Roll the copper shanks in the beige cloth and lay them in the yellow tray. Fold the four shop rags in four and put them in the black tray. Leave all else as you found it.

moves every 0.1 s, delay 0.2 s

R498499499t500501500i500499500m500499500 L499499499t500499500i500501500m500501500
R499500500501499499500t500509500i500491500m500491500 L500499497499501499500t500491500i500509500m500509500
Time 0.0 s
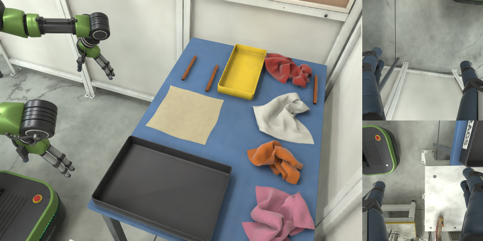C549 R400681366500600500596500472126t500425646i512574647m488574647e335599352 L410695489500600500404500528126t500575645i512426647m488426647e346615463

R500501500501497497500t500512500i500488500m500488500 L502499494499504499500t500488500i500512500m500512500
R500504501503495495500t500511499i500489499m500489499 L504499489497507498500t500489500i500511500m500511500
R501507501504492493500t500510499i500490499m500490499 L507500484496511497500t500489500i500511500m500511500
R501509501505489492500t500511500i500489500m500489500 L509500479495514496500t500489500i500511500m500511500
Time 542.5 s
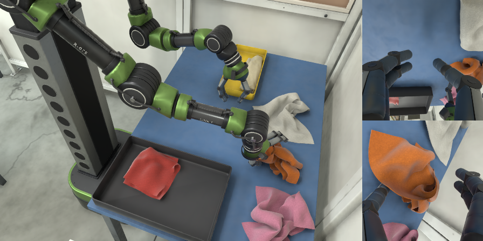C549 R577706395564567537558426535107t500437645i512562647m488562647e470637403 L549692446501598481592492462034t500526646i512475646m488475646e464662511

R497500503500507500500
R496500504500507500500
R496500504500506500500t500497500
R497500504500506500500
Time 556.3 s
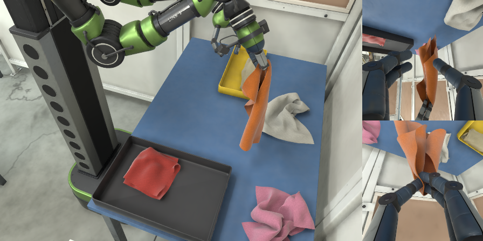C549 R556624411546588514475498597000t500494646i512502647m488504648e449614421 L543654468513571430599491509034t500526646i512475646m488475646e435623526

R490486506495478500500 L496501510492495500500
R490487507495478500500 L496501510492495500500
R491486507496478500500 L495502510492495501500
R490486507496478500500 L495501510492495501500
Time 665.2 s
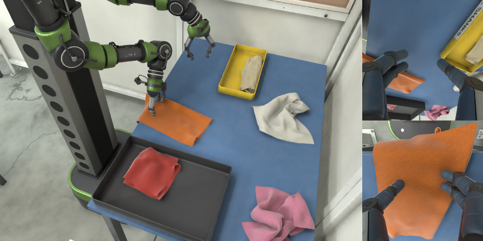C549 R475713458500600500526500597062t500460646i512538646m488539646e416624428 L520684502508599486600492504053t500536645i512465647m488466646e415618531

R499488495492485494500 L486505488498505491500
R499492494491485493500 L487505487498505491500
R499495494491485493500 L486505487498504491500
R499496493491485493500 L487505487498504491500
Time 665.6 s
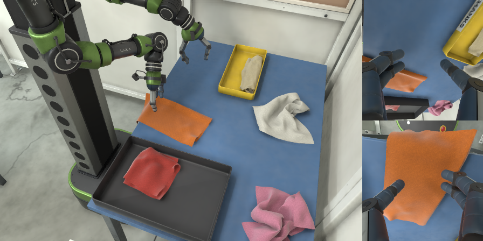C549 R476706456504600494512505599061t500460646i512539646m488539646e412624425 L516685498517597484599483499060t500539645i512462647m488462646e410615536

R498497493491484493500 L486505488498504491500
R498497493491484493500 L487505487498505491500
R498497493491484493500 L486505488498505491500
R499497493491485493500 L486505487498505491500
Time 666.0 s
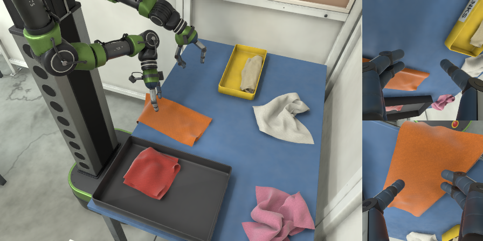C549 R476704454513598486495515599061t500460646i512539646m488538646e409624423 L512687494525595481596473495060t500539645i512462646m488462646e408613543

R498497493491485493500 L486505487498505491500
R498497493491485493500 L486506487498505491500
R498497493492484493500 L487505487498504491500
R498497493492484493500 L487505487497504491500
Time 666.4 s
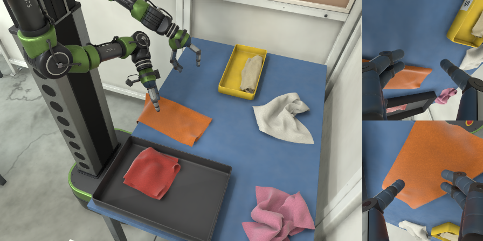C549 R476703451524595479480526594061t500460646i512539646m488538646e405624419 L508689490533592478593464490060t500539645i512462646m488462646e408611551

R498498492492484493500 L487505487497504491500
R498498493491485493500 L487505486498505491500
R499498492491485493500 L488505486498505491500
R499497493491485492500 L488504486498505491500
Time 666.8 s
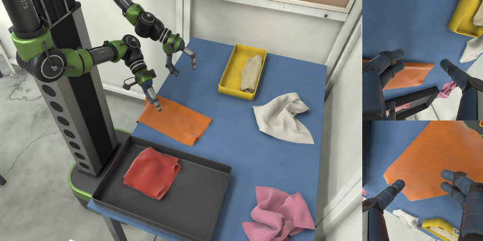C549 R475702449535590475466537587061t500460646i512539646m488538646e402624415 L504691486541587474588455487060t500539645i512462646m488462646e414610560

R498497492491484492500 L488505487498505491500
R498497492491484493500 L487505487498505491500
R498498492491484493500 L487505487498504491500
R499497492491485493500 L487505487498504491500
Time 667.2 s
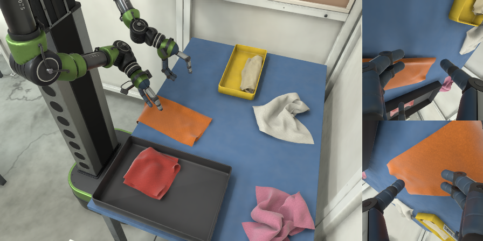C549 R475701447547584473456548575061t500460646i512539646m488538646e400624410 L500692482548582469582446483060t500539645i512462646m488462646e425610567

R498498492491484493500 L488505487498504491500
R498497492492484493500 L488505487498505491500
R498498492492484493500 L487505488498505492500
R498497492492485493500 L487505487498505492500
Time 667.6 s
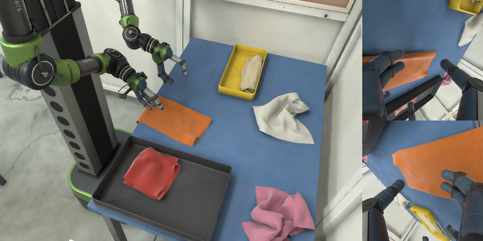C549 R475700444558578474448559561061t500460646i512539646m488538646e398623405 L496694478555576465575437481060t500539645i512462646m488462646e438612569

R498497492491485493500 L487505487498504491500
R498497492491485493500 L487506487498504491500
R499498492491484493500 L487506487498504491500
R499498492492485493500 L487506488499504492500
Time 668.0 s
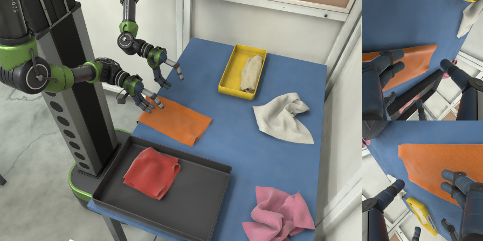C549 R475699442567571478443569545061t500460646i512539646m488538646e396622400 L492695474560570460568430479060t500539645i512462646m488462646e449614566

R499498493493486494500 L489504490499504493500
R498498495494489495500 L491503492499503494500
R498499497
hold
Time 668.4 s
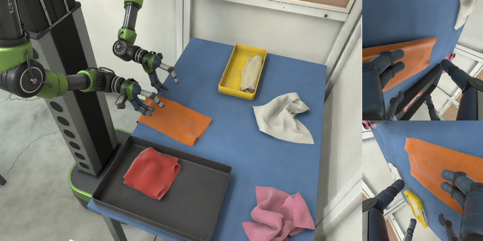C549 R475698439576563484442576529061t500460646i512539646m488538646e394620395 L489697470564563456560423477060t500539645i512462646m488462646e457617559

hold
L499500500
hold
hold
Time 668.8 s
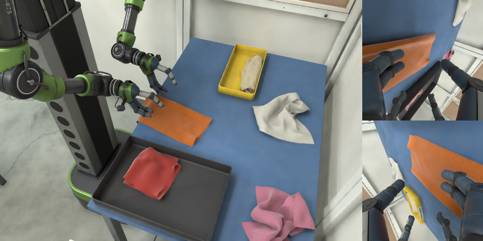C549 R475698439578561486443579523061t500460646i512539646m488538646e393620394 L487697469566560455557421477060t500539645i512462646m488462646e458617557

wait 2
R501500499 L500500499
hold
L500501500
hold
L500500500
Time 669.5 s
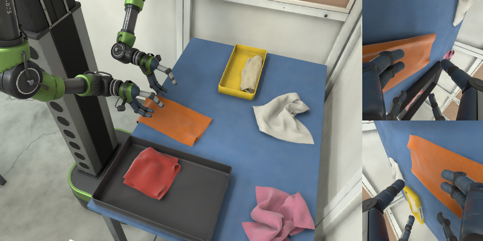C549 R475698439578561486443579523061t500460646i512539646m488538646e393620394 L487698468566560455557421477060t500539645i512462646m488462646e458617557

hold
hold
B496500500
B485501500
B470502499
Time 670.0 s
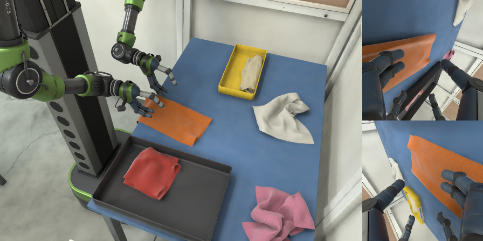C549 R475698438578561486443579523061t500460646i512539646m488538646e393620394 L488698468566560455557421477060t500539645i512462646m488462646e457617557

B456502499
B447502499
B443503499
B446503499
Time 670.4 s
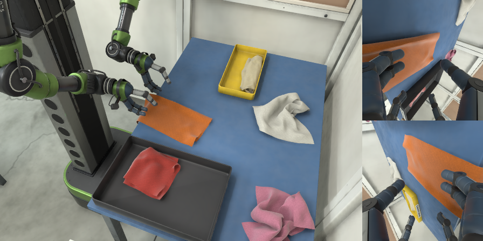C549 R466699442578561486442578523061t500460646i512539646m488538646e383620398 L479698472565561455557421477060t500539645i512462646m488462646e448617561

B455502499
B468501499
B484501499
hold
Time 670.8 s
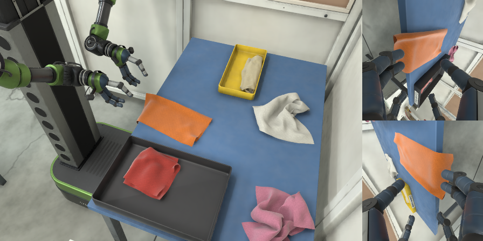C549 R443698453579560485443579523061t500460646i512539646m488538646e362620408 L455697483566560454556421477060t500539645i512462646m488462646e427617571

hold
hold
hold
hold
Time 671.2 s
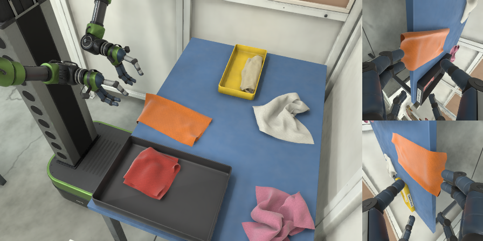C549 R441698454578561485443579523061t500460646i512539646m488538646e358620410 L453698484565560454557421477060t500539645i512462646m488462646e423618572

B500500500
R498502501 L498502500
R501510500e500509501 L500510500e500509500
R501519499e500518501 L501519499e500518499
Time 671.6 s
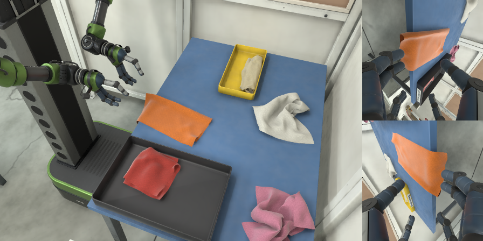C549 R441698454578561485443579523061t500460646i512539646m488538646e358620410 L453698484565560454557421477060t500539645i512462646m488462646e424617572

R501528499e501526502 L501528500e499526498
R499531500e501528502 L500531500e499528497
R499530500e501528502 L499530500e499528498
R499528500e500528501 L499528500e500528499
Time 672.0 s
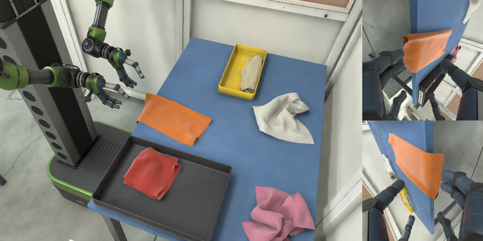C549 R441703454578561486443579523061t500460646i512539646m488538646e359624411 L453703484565560454557421477060t500539645i512462646m488462646e424622572

R499527500e500528500 L499527500e500528500
R500527500e500528500 L500527500e500528501
R500524500e499527497 L500524500e501527503
R500516500e498522496 L500516501e501521505
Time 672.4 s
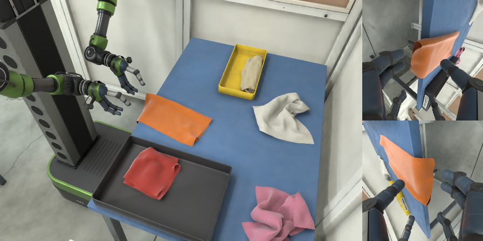C549 R441713454578561485443579523061t500460646i512539646m488538646e359633411 L453713484565560454557421477060t500539645i512462646m488462646e424631571

hold
hold
hold
hold
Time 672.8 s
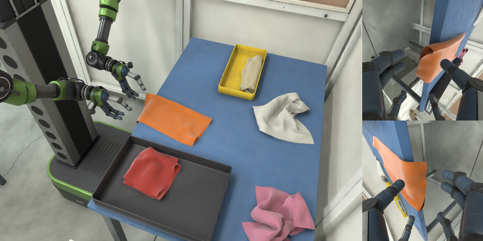C549 R441719454578561485443579523061t500460646i512539646m488538646e358641410 L454719484565560454557421477060t500539645i512462646m488462646e424638572

L500501499499500499500
L502502499499500498500
L504504498498500496500
L505505498498500494500
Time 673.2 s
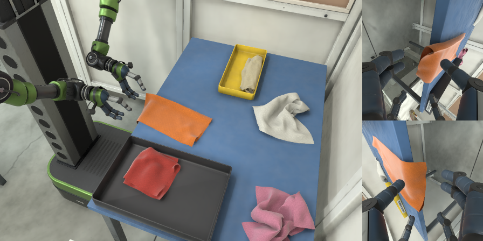C549 R441719454578561485443579523061t500460646i512539646m488538646e358641410 L454719484566560454556421477060t500539645i512462646m488462646e424639572

L506506498498500493500
L506505498498500493500
L506505498497500493500
L507506498497500493500
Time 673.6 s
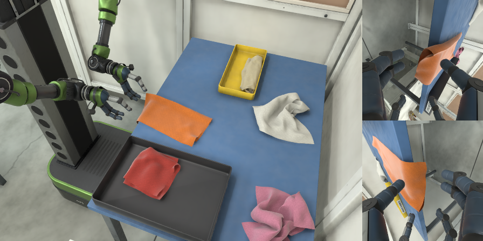C549 R441719454578561485443579523061t500460646i512539646m488538646e358641410 L455720483569555453551417479060t500539645i512462646m488462646e422640569

L507506498497500493500
L507506498497500493500
L506505498497500493500
L506506498497500493500
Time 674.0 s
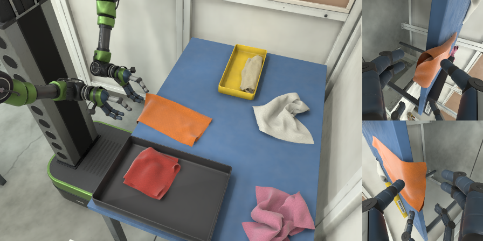C549 R441719454578561485443579523061t500460646i512539646m488538646e358641410 L458722482573547451544412482060t500539645i512462646m488462646e419642564

L507505498497500493500
L508505497498500494500
L511503496
L513502494499500498500
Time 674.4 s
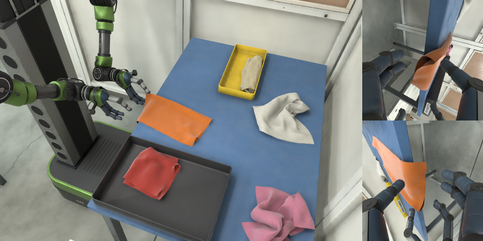C549 R441719454578561486443579523061t500460646i512539646m488538646e358641410 L460724482577540449537408485060t500539645i512462646m488462646e417644557

L515501493
L515499492
L513495493
L509491494
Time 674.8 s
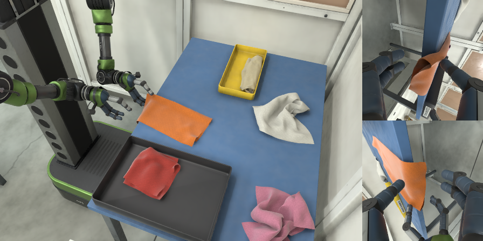C549 R441719454578561486443579523061t500460646i512539646m488538646e358641410 L465724479577537449535407486060t500539645i512462646m488462646e414645552

L505486495
L501483496
L499481497
L498480497
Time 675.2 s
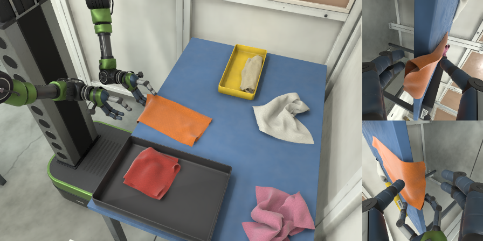C549 R441719454578561486443579523061t500460646i512539646m488538646e358641410 L468722477577537449535407486060t500539645i512462646m488462646e412644553

L497483498
L497486498
L498491499500500499500
hold
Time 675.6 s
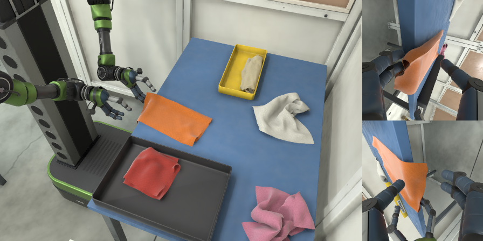C549 R441719454578561486443579523061t500460646i512539646m488538646e358641410 L467716476577537449535407486060t500539645i512462646m488462646e412643559

hold
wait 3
L499501501t500495500i500505500m500505500
L499502501
Lt500495500i500505500m500505500
